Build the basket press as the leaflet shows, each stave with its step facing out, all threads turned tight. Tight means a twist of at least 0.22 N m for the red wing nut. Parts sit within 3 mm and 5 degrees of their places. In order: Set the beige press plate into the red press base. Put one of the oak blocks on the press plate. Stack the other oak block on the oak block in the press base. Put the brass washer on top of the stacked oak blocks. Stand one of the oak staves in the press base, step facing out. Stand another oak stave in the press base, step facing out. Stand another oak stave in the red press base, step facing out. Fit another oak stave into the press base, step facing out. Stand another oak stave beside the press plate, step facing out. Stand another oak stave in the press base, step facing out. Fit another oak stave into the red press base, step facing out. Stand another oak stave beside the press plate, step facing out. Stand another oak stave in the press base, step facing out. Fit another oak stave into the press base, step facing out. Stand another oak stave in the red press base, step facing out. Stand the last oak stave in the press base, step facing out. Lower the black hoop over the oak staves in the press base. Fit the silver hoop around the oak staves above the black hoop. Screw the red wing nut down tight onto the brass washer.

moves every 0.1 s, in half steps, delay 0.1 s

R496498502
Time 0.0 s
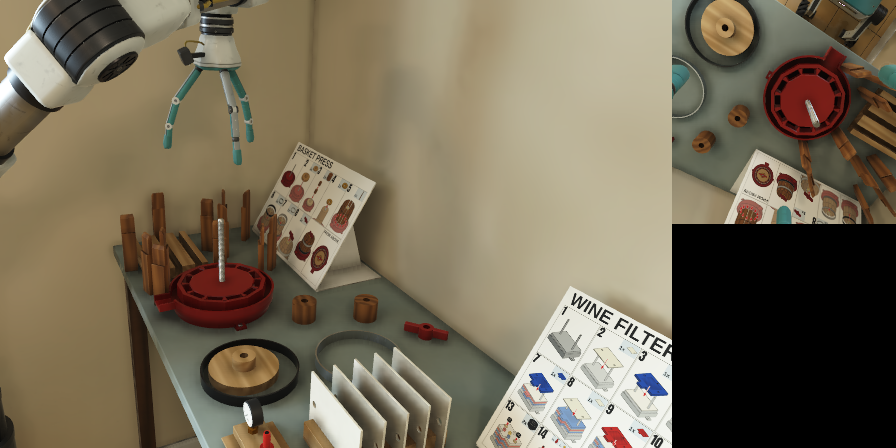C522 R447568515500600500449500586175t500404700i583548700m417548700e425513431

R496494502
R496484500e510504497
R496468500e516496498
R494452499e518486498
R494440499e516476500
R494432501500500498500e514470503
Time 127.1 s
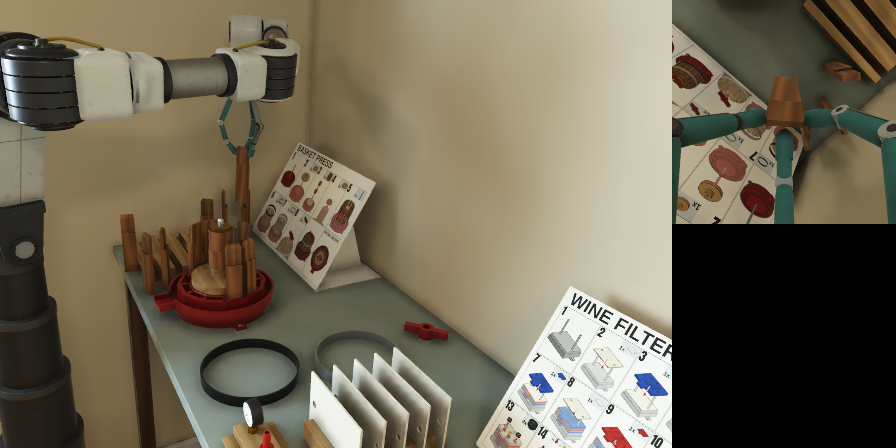C522 R444593606500600500428500569020t500478699i518513699m496503694e468533523

R465454384500404502500
R465468384500402502500
R465476386498402502500e545492426
R464482388498402502500e539474427
R464484390498402504500
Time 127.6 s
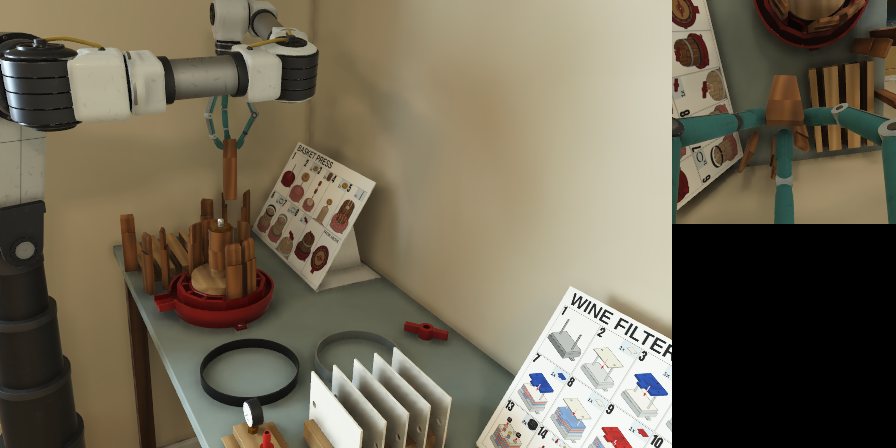C522 R438584583499600500400499507021t500478699i519512699m496503694e478530508

R464482390500402504500
R466484390500402504500
R466482390500400502500
R466482388500400502500e525496432
R465482384500400502500e523480424
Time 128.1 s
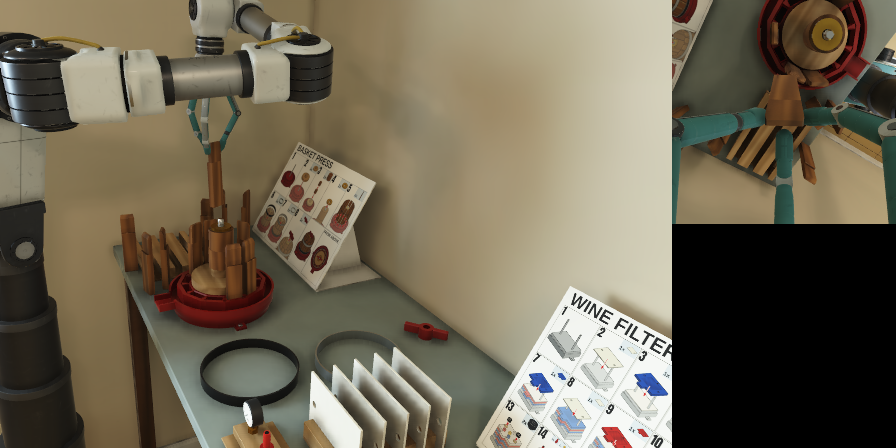C522 R432581561498600499419498441021t500478699i519512699m496503694e485527494

R463490380500402504500e521486422
R462504376500404504500e522502420
R463530382500408504500
R467562398502412504500
R475594423502422502500
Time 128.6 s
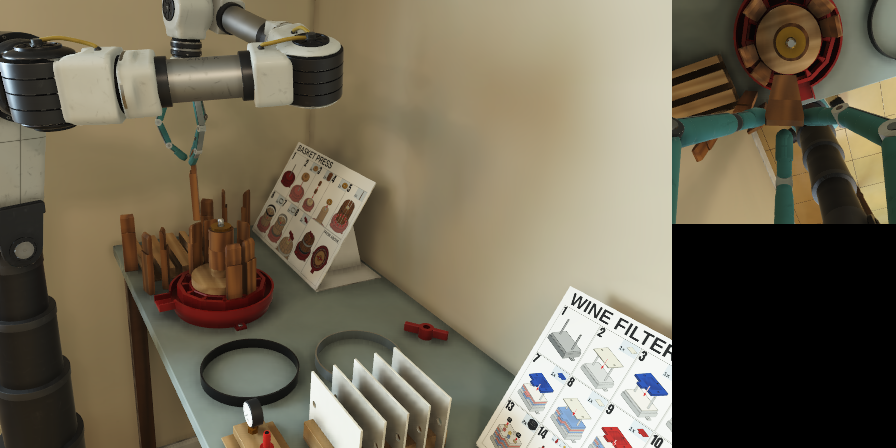C522 R425583536497600499475498403021t500478699i519512699m496503694e489526479

R482616452502436502500
R490626475500456502500
R493628489500476502500
R494616495
R496592498500496500500
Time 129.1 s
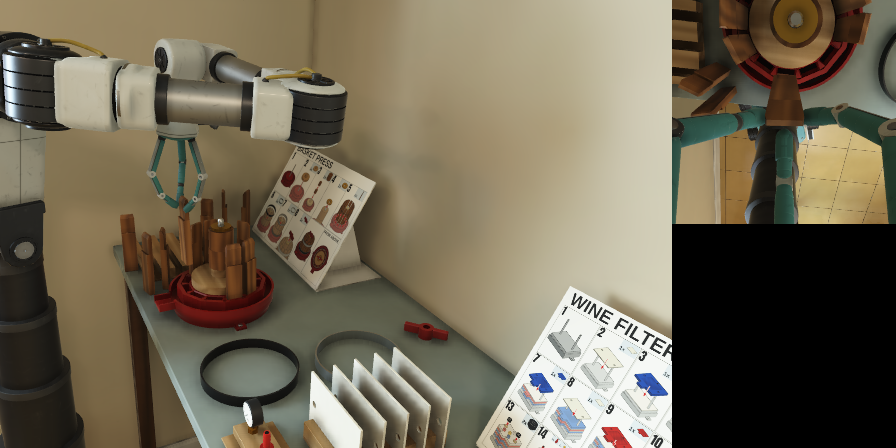C522 R422607528496600498511498401021t500478699i519512699m496503694e491541471

R496560500
R498530500
hold
hold
R496498500
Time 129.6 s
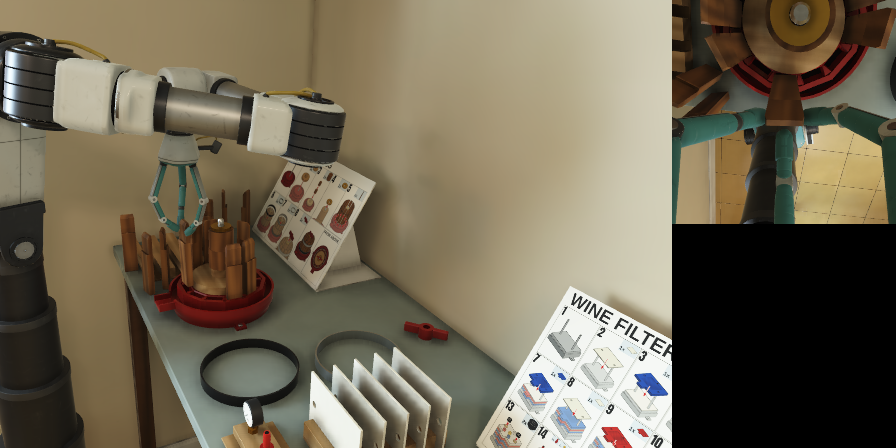C522 R422617528495600498512498401021t500478699i519512699m496503694e490548470

hold
hold
hold
R496498502
hold
hold
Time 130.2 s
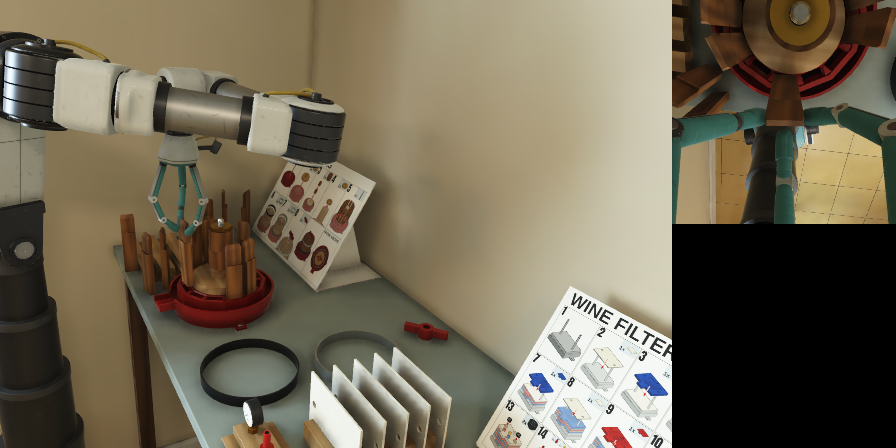C522 R422617528495600498512498401021t500478699i519512699m496503694e490548470

hold
hold
R496500500500504498500
R494504497500508498500e503498490
R494508497500512498500e503500488
R494510497500516500500e503500484
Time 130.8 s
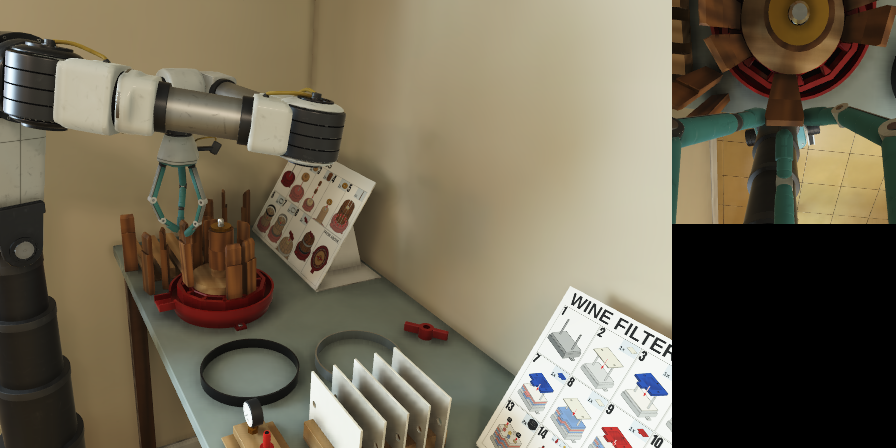C522 R422618528496600498510498400021t500478699i519512699m496503694e490548470

R496512498500516500500
R496512498500512500500
R496512500500508500500
R498512502t499512497i490483495
R498514502
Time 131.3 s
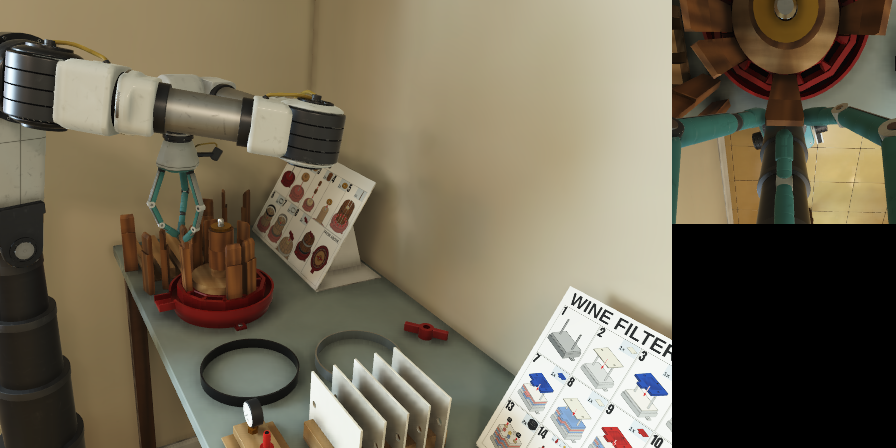C522 R422620527496600498501498400021t500478699i519512699m496503694e490549470

R500514502
R500512502
R500512502
R500512502
R500512502
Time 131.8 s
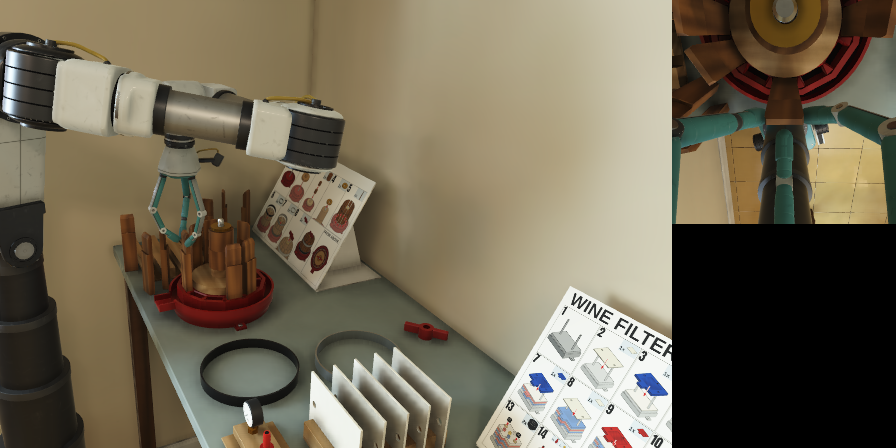C522 R422624528496600498501498400021t500478699i520511699m496503694e490550469

R500512500
R498512500
R498510500
R498506502
hold
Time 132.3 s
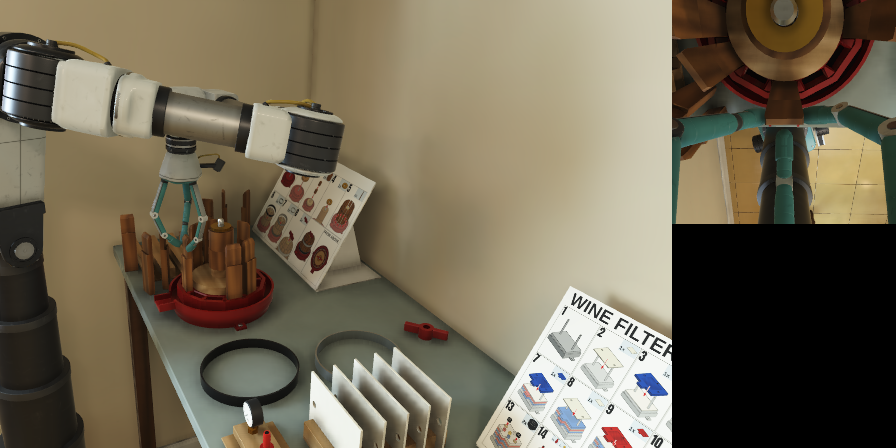C522 R423626528496600498501498400021t500478699i520511699m496503694e490552469

hold
hold
R498498500
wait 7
Rt499509498i491489497
Rt500503499i498497499
Rt500499500i501500500m499500500
Rt500498500i501500500m498501500
Rt500498500i501500500
Rt500498500i502501500m497502500
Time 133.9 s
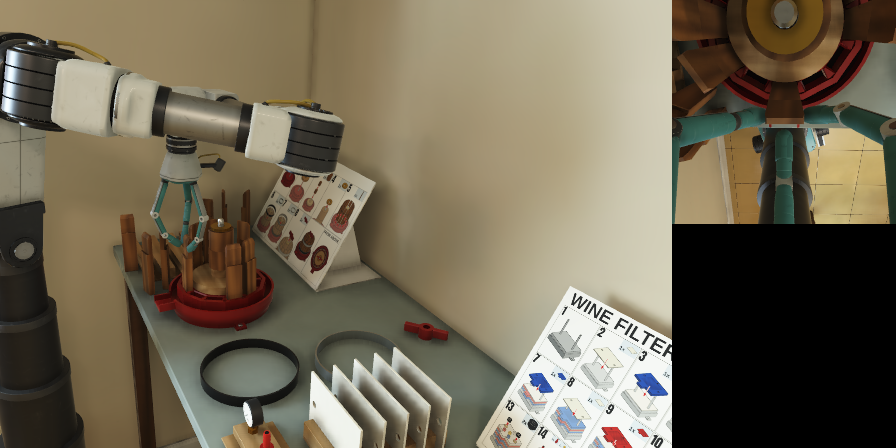C522 R423626528496600498501499400024t500476700i521513700m495503694e490552469

Rt500497500i503501500m497502500
hold
Rt500500499i500499500m491505503
Rt500502500i498499500m489506504
R496492500m489506504
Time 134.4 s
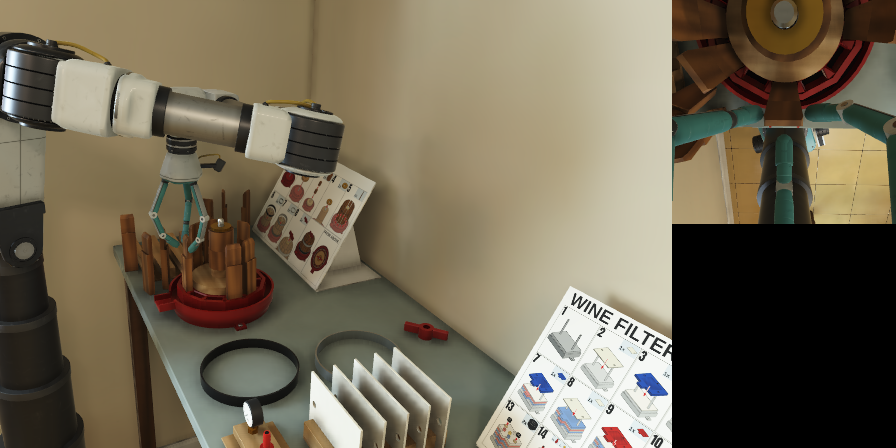C522 R423626528496600498501498400032t500473699i524514700m490506695e490552469

R496468502i499500500m493504502
R487446507500498500500
R466436525500492498500
R439444547500486496500t500504500i497498500m502499501
R417466567500478496500t500510497i488493496m511494497
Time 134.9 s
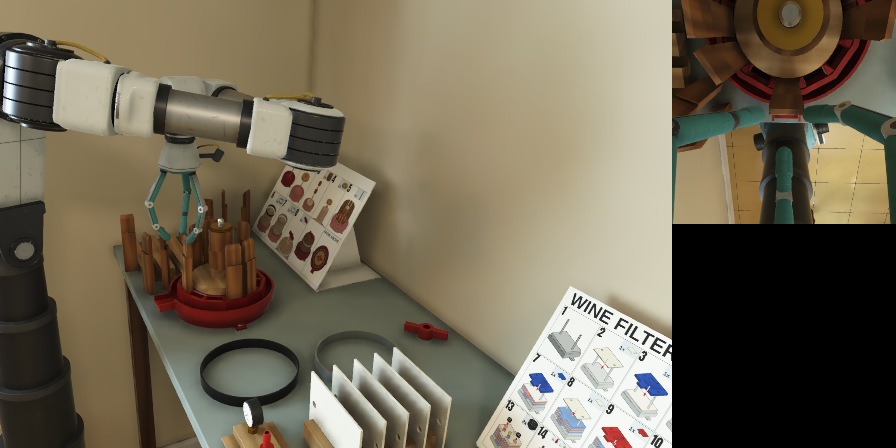C522 R422620529496600499502499400038t500474700i522513700m479512699e490549472

R404492577502474496500t500525491i469482487m530483488
R400512581502472496500t500503499i496497499m504497499
R405528573503472494500t500491503i510506504m490506504e444514625
R428544556502480496500t500487505i514509506
R455552534502486498500
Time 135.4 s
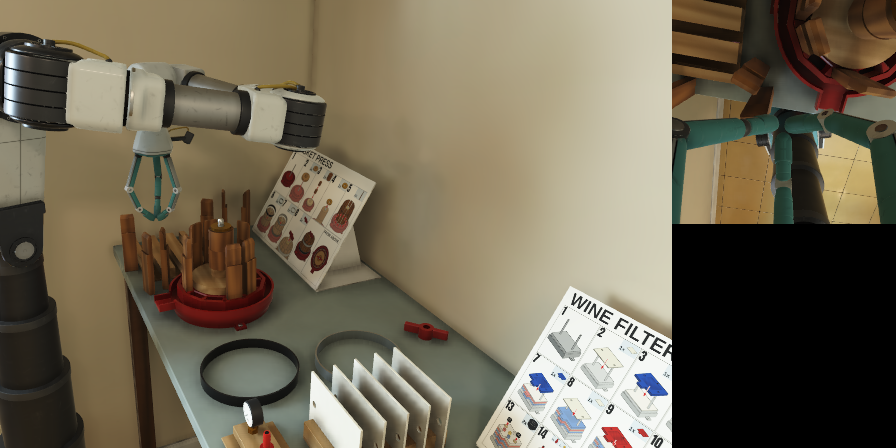C522 R404618544499600499519499402015t500484697i511506697m489506697e481550501

R479540514
R492522503
hold
hold
hold
